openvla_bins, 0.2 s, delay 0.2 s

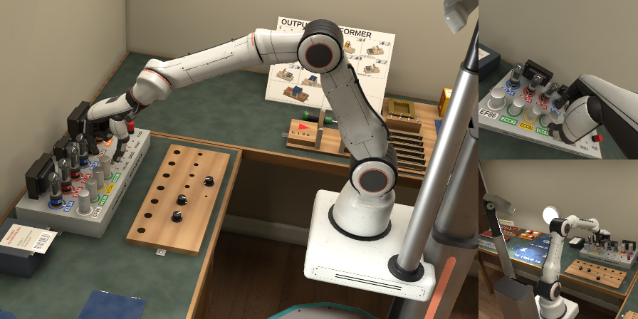R -365 -19 1716, -12 80 58, -93 -29 21, 24, tips 21 35 177, 21 99 178, 9 62 102, -14 57 93, -30 56 81. Base. Camera 1152, 9 -81 -58

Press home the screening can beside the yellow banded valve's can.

132 136 132 128 128 128 45 128 128 128 128 128 128 128 128 129 128 128 128 128 128 128 128 128 128
